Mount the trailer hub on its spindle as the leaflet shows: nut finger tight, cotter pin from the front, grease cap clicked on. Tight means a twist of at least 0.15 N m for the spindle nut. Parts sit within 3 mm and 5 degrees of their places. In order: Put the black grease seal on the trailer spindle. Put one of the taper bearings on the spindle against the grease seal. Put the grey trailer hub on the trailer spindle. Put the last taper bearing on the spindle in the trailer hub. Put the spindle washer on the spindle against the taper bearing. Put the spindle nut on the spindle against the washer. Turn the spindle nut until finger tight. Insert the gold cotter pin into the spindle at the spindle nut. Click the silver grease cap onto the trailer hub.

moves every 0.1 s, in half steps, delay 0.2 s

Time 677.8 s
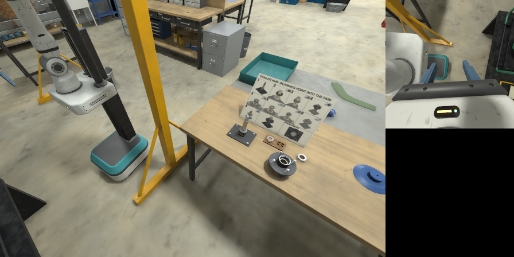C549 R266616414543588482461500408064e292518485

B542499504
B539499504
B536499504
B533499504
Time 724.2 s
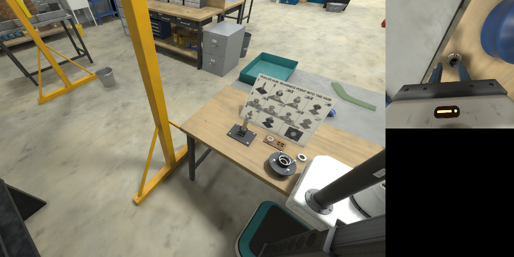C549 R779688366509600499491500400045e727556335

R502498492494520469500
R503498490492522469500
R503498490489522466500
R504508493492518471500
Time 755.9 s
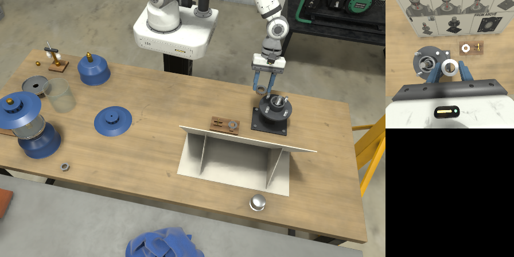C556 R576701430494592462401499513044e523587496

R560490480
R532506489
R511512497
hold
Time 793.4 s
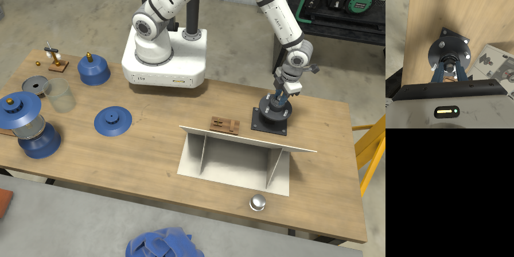C556 R593711427500600500519500402028e529592455

hold
hold
R499500499500500500514
R499500499500500500510
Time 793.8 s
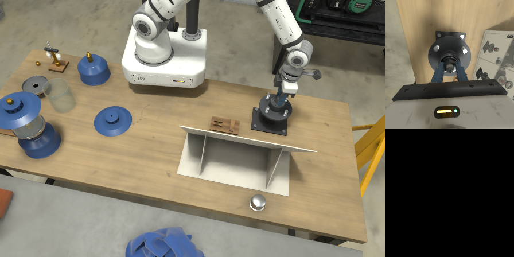C556 R593712427500600500495500400028e529592455

hold
hold
R500500503500496500500
R500500500500462500500
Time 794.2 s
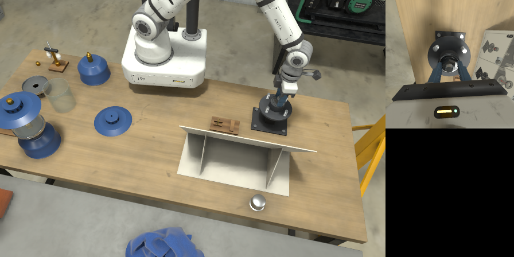C556 R593712427500600500495500400038e529592455

R500500500500420500500
R500500500500396500500
R500500500500392500500
R500500500500390500500
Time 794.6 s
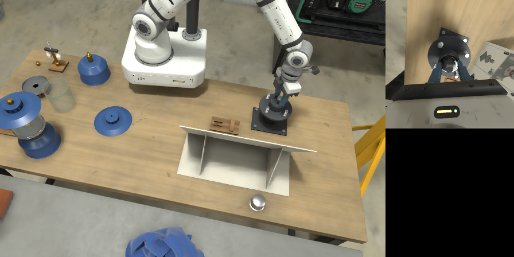C556 R593712427500600500542500409038e529592455

R500500500500390500500
R500500500500390500500
R500498500500390500500
R500498500500390500500
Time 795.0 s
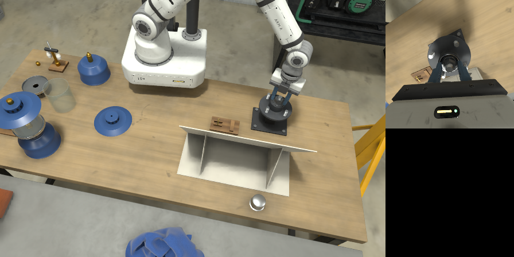C556 R593712427500600500594500467038e529592455

R500500500500390500500
R500500500500390500500
R499500501500390500500
R499500501500390500500
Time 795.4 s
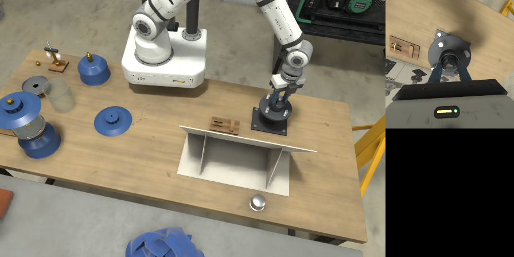C556 R593712427500600500589500545038e529592455

R500500500500390500500
R500500500500390500500
R500500500499390501500
R500498500499388501500
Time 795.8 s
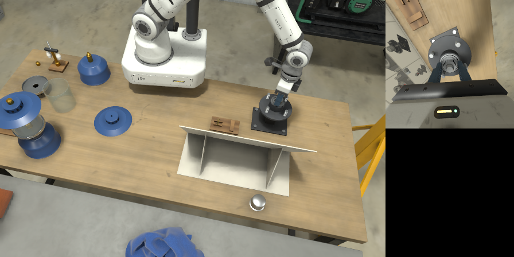C556 R593712427500600500539499592038e529592455

R500498500500388500500
R499500499500390500500
R499500499500390500500
R500500500500390500500
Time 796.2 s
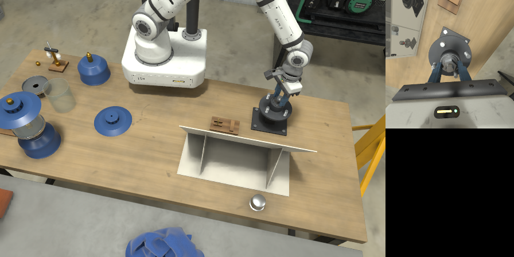C556 R593712427500600500451500587038e529592455

R501500501500390500500
R500500500500390500500
R500500500500390500500
R500500500500390500500
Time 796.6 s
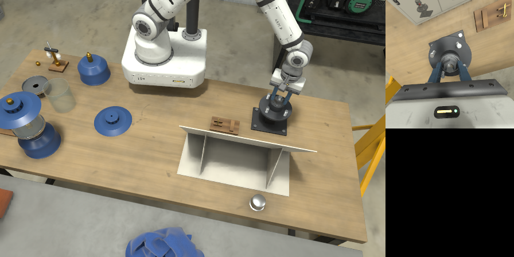C556 R593712427500600500403500525038e529592455

R500500500500392500500
R500498500500426500500
R500498500500470500500
hold
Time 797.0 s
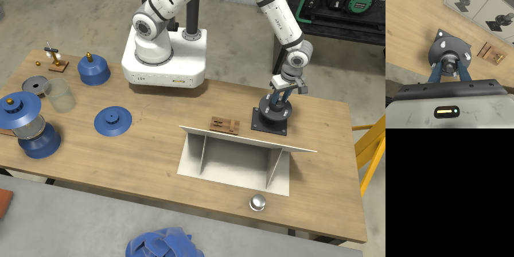C556 R593712427500600500410500456038e529592455

R500500500500500500486
hold
hold
hold
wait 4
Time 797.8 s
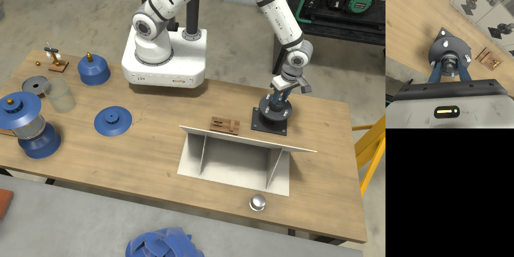C556 R593712427500600500411500454036e529592455

R500500500500502500500
R500500500500536500500
R500500500500580500496
R500500500500604500500
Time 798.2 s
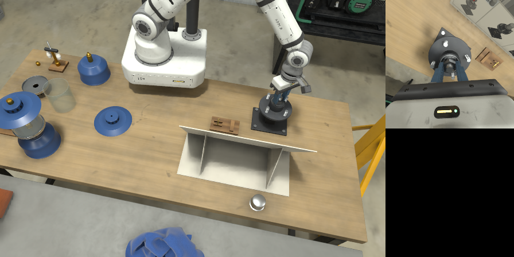C556 R593712427500600500410500456028e529592455

R500500500500608500500
R500500500500610500500
R500500500499610499500
R500500500499610499500
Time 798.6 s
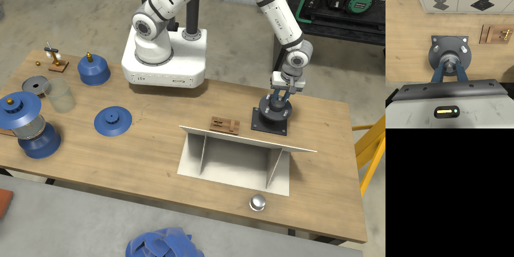C556 R593712427500600500404500528028e529592455

R500500500500610500500
R500500500500612500500
R500500500500612500500
R500500500500610500500
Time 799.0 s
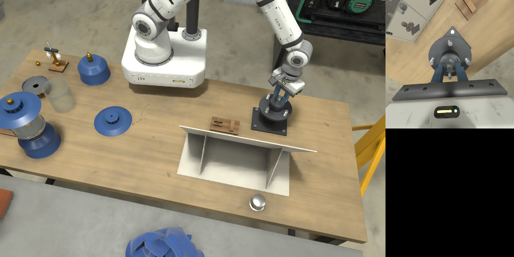C556 R593712427500600500454500589028e529592455

R501500499499610499500
R501500499499610499500
R501500499500610500500
R501500499500610500500
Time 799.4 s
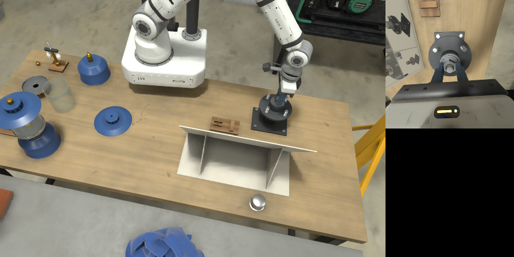C556 R593712427500600500533500595028e529592455

R501500499499610499500
R501500499499610499500
R501500499499610499500
R501500499499612499500
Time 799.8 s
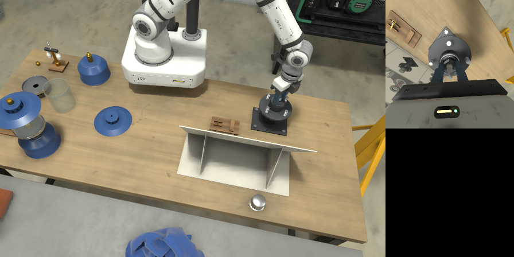C556 R593712427500600500591500542028e529592455

R500500497499612499500
R500500497500610500500
R500500497500610500500
R499500499499610499500
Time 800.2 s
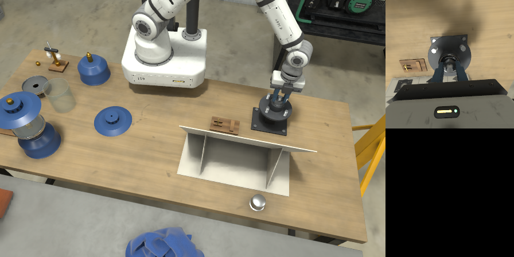C556 R593712427500600500593500463028e529592455

R499500499499610499500
R499500499500610500500
R499500499500608500500
R499500499500574500500
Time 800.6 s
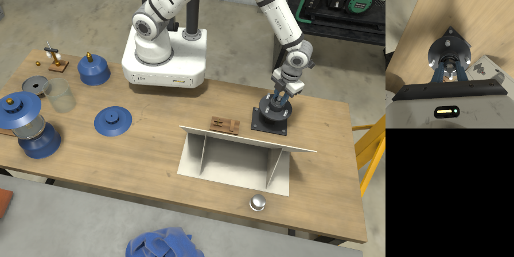C556 R593712427500600500547500412028e529592455

R499500499500532500500
hold
hold
R499500499500498500515
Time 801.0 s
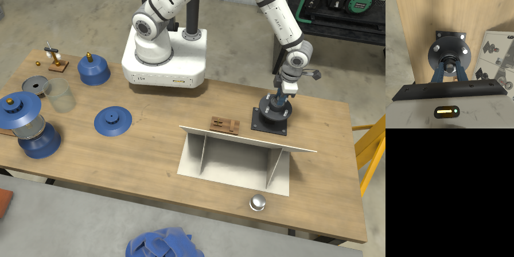C556 R593712427500600500495500400028e529592455

R499500499500498500510
hold
hold
R501500501500498500500
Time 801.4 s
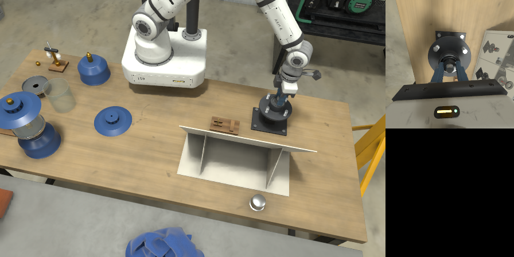C556 R593712427500600500496500400037e529592455

R501500501500464500500
R500500500500420500500
R499500501500396500500
R499498501500390500500
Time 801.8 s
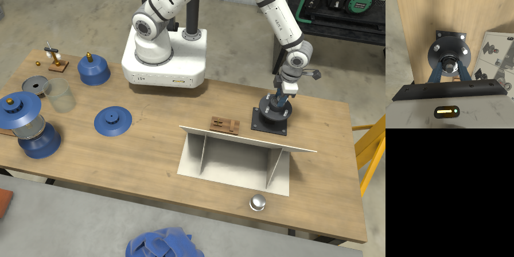C556 R593712427500600500514500401038e529593455

R500498500500390500500
R500500500500390500500
R500500500500390500500
R500500500500390500500
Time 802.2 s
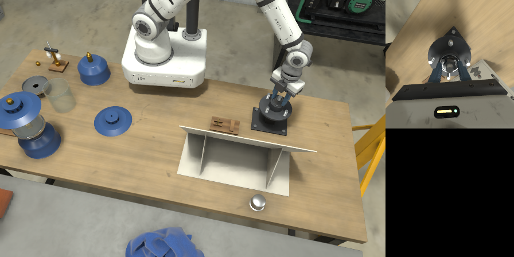C556 R593712427500600500580500441038e529592455

R500500500500390500500
R500500500500390500500
R500500500500390500500
R500500500500390500500
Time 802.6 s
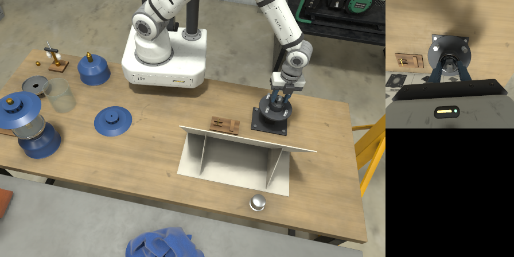C556 R593712427500600500600500507038e529592455

R500500500500390500500
R500500500500390500500
R500498500500390500500
R499498499499390501500
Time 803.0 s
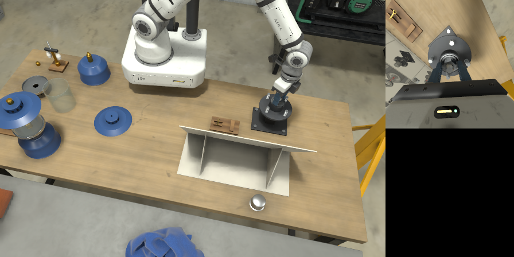C556 R593712427500600500556500583038e529592455

R499500499499390501500
R500500500500390500500
R500500500500390500500
R500500500500390500500
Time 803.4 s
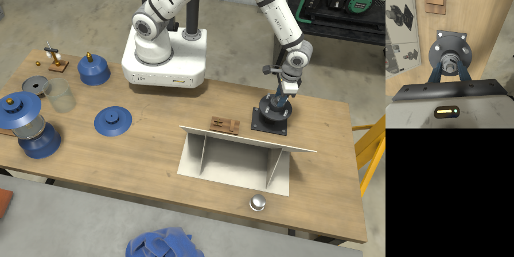C556 R593712427500600500489500599038e529592455

R499500501500390500500
R500500500500390500500
R500498500500388500500
R500500500500388500500
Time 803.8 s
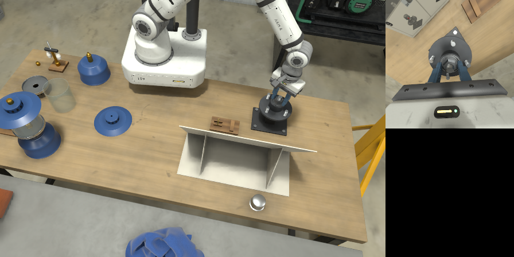C556 R593712427500600500421500561038e529592455

R500500500500390500500
R500500500500394500500
R500498500500426500500
R500500500500468500500
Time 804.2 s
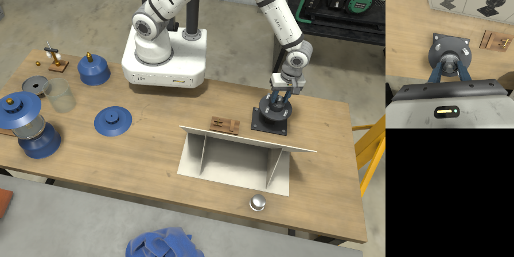C556 R593712427500600500403500475038e529592455

hold
R500500500500500500486
hold
hold
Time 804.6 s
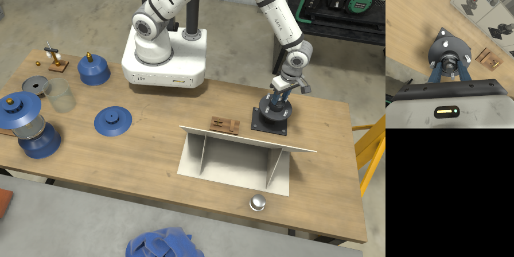C556 R593712427500600500412500453038e529593455

hold
R500500500500504500500
R500500500500536500495
R500500500500580500500
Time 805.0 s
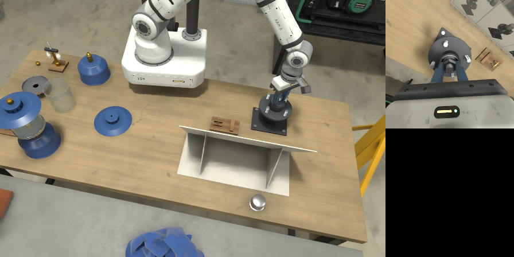C556 R593712427500600500411500454028e529593455

R500500500500604500500
R500500500500610500500
R500500500500610500500
R500500500499610499500
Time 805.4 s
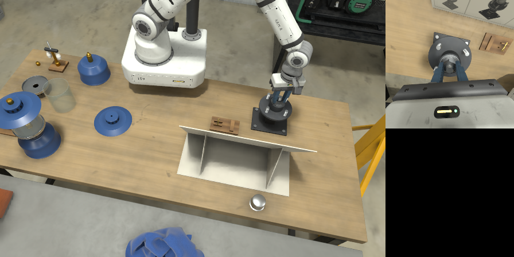C556 R593712427500600500400500499028e529593455

R500500500499610499500
R500500500500610500500
R500500500500610500500
R500500500500610500500
